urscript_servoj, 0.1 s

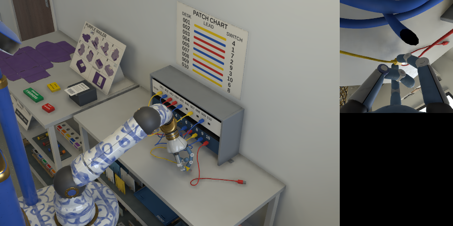R joints 15 53 47 97 108 -70 -44, 569 39 40, 15 -44 -89, 28 -84 46, 19, tips 0 28 100, 12 3 143, -13 4 143. Torso joints 501. Base. Camera -183 -1025 1291, 43 68 -59, 85 -53 0
servoj([0.2570, 0.9285, 0.8143, 1.6855, 1.8809, -1.2135, -0.7755])
rq_move(220)
set_thumb([0.000, 0.028, 0.100])
set_index([0.012, 0.003, 0.143])
set_middle([-0.013, 0.004, 0.143])
set_torso([0.501])
set_base([0.000, 0.000, 0.0000])

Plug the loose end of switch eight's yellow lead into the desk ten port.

servoj([0.2904, 0.8331, 0.8702, 1.6809, 1.9555, -1.2666, -0.8702])
rq_move(247)
set_index([-0.002, 0.001, 0.136])
set_middle([0.003, 0.002, 0.136])
set_base([0.000, 0.000, -0.0001])
